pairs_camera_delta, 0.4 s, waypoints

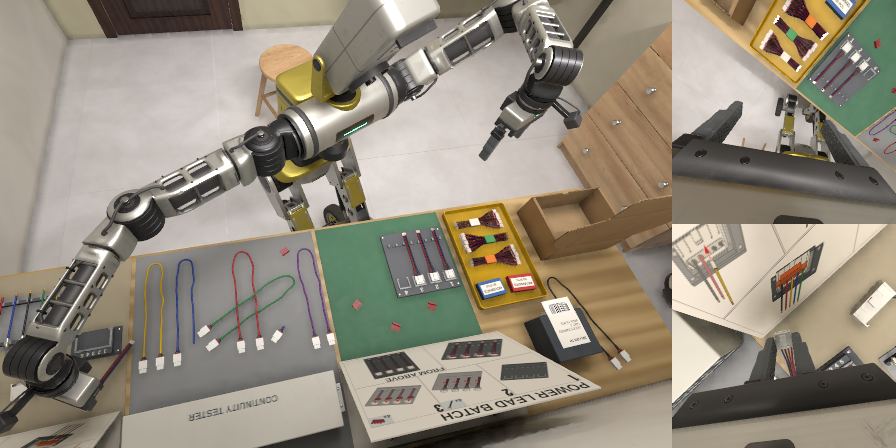R -508 355 713, -16 68 72, -95 -30 7, 23. L 385 -188 826, -8 47 88, -79 51 -34, 110. Base. Camera 914, 8 -47 -88

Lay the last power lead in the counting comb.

R: position x=+128 y=-51 z=+29 rotation rx=+12.5 ry=+1.8 rz=-4.4 grip=-23 | L: position x=+0 y=+0 z=+0 | base forward=+0 left=+0 turn_left=+0.0
